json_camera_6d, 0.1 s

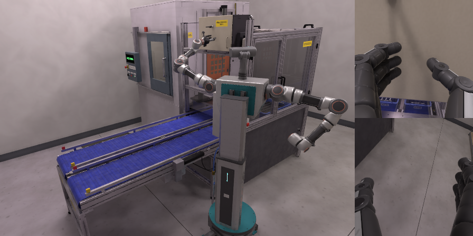R 967 192 1805, 63 18 75, 77 -12 -62, 126, tips 0 -75 145, 23 74 147, 0 74 147, -23 74 147. L 358 -817 2385, 75 -42 51, 65 29 -71, 40, tips 0 30 145, 23 -27 146, 0 -27 146, -23 -28 146. Base. Camera 1929, -4 -93 -37
{"right": {"position": [0.967, 0.192, 1.805], "rotation": [0.024, -0.976, 0.215, 0.775, -0.117, -0.621], "gripper": 0.126, "thumb": [0.000, -0.075, 0.145], "index": [0.023, 0.074, 0.147], "middle": [0.000, 0.074, 0.147], "ring": [-0.023, 0.074, 0.147]}, "left": {"position": [0.358, -0.817, 2.385], "rotation": [-0.150, -0.861, -0.487, 0.647, 0.287, -0.706], "gripper": 0.040, "thumb": [0.000, 0.030, 0.145], "index": [0.023, -0.027, 0.146], "middle": [0.000, -0.027, 0.146], "ring": [-0.023, -0.028, 0.146]}, "base": [0.000, 0.000, 0.000]}

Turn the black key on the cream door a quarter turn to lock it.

{"right": {"position": [0.966, 0.192, 1.804], "rotation": [0.024, -0.977, 0.214, 0.774, -0.118, -0.622], "gripper": 0.126, "thumb": [0.000, -0.075, 0.145], "index": [0.023, 0.074, 0.147], "middle": [0.000, 0.074, 0.147], "ring": [-0.023, 0.074, 0.147]}, "left": {"position": [0.316, -0.828, 2.377], "rotation": [-0.099, -0.869, -0.486, 0.639, 0.318, -0.700], "gripper": 0.040, "thumb": [0.000, 0.030, 0.144], "index": [0.023, -0.028, 0.146], "middle": [0.000, -0.028, 0.146], "ring": [-0.023, -0.028, 0.146]}, "base": [0.000, 0.000, 0.000]}
